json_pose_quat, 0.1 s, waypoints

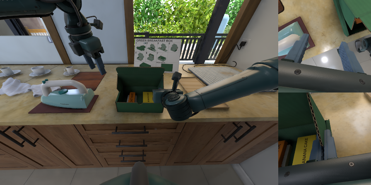R 504 -111 1000, 94 0 -35, 1 -100 2, 2. L 486 175 1120, 24 -4 -97, -58 -80 -11, 60. Base. Head 0 36. Camera 117 1 1266, 81 0 -59, 0 -100 0
{"right": {"position": [0.504, -0.111, 1.000], "rotation": [0.005, 0.822, 0.010, 0.570], "gripper": 0.002}, "left": {"position": [0.486, 0.175, 1.120], "rotation": [0.019, -0.942, 0.312, -0.121], "gripper": 0.060}, "base": [0.000, 0.000, 0.000], "head": [0.002, 0.628]}

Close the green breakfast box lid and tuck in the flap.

{"right": {"rotation": [0.002, 0.821, 0.008, 0.570], "gripper": 0.000}, "left": {"position": [0.494, 0.167, 1.138], "rotation": [0.026, -0.908, 0.411, -0.084]}, "base": [0.000, 0.000, 0.001]}
